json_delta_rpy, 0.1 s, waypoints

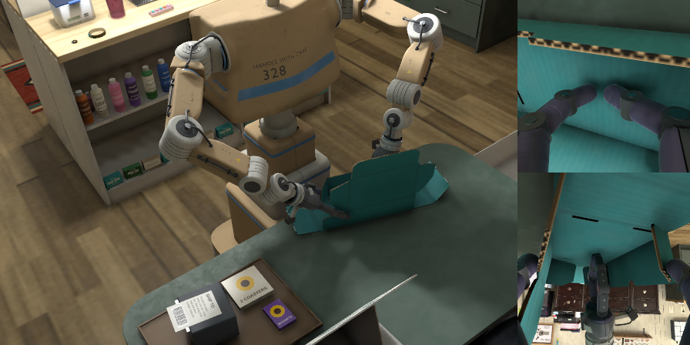R 416 -111 58, 2 77 -64, -100 3 0, 112, tips 0 -64 146, 0 64 147. L 432 44 18, 7 -38 -92, 29 89 -34, 5, tips 0 8 143, 0 -14 147. Base. Camera 1369 -875 1196, -67 38 -64, 56 83 -9

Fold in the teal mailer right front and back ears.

{"right": {"position": {"x": -6.8, "y": 0.0, "z": -0.5}, "grip": 0.92, "thumb": {"thumb_x": 0.0, "thumb_y": -1.7, "thumb_z": 0.0}, "index": {"index_x": 0.0, "index_y": 2.0, "index_z": 0.0}}, "left": {"position": {"x": -2.0, "y": -1.8, "z": -5.8}, "rotation": {"roll": 0.0, "pitch": 0.2, "yaw": 0.1}, "grip": 0.11, "thumb": {"thumb_x": 0.0, "thumb_y": 9.2, "thumb_z": 4.6}, "index": {"index_x": 0.0, "index_y": 0.2, "index_z": -0.3}}, "base": {"forward": 0.0, "left": 0.6, "turn_left": 0.0}}
